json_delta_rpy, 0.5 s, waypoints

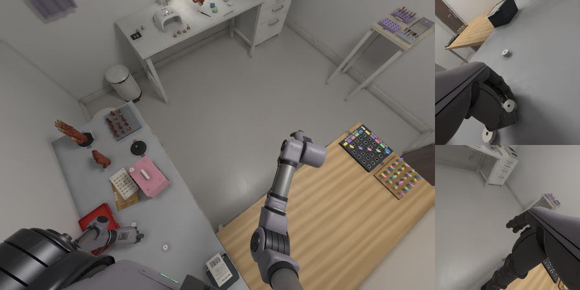R 597 -185 315, 0 0 -100, 100 0 0, 96, tips 15 -12 123, 26 105 124, 5 106 125, -16 106 122, -40 102 103. L -69 377 17, -2 0 -100, -37 93 1, 23, tips 14 -25 124, 22 -62 126, 5 -64 125, -12 -43 55, -28 -40 51. Base. Camera 212 21 1052, 34 14 -93, 38 -93 0

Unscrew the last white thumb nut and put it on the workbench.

{"left": {"position": {"x": 3.5, "y": 0.8, "z": 13.0}, "grip": 0.33, "thumb": {"thumb_x": 1.2, "thumb_y": 1.5, "thumb_z": 0.2}, "index": {"index_x": 0.9, "index_y": -8.2, "index_z": 0.1}, "middle": {"middle_x": 0.0, "middle_y": -6.3, "middle_z": -0.1}, "ring": {"ring_x": 0.2, "ring_y": 2.3, "ring_z": 9.4}, "little": {"little_x": 0.2, "little_y": 1.8, "little_z": 7.3}}}
